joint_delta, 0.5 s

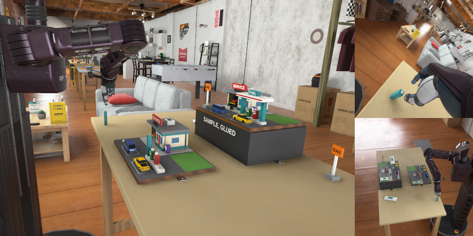R joints 101 0 -110 121 71 -33 29, 251 180 961, 0 0 -100, -21 98 0, 16, tips 12 19 105, 13 59 105, 6 36 62, -8 34 55, -18 33 50. Torso joints 678. Base. Camera 384 -1007 1187, 16 96 -25, 99 -16 3

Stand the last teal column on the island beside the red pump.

R417498468487377474561500t500500500i500500500m500500500r500500500l501500500 B500500500
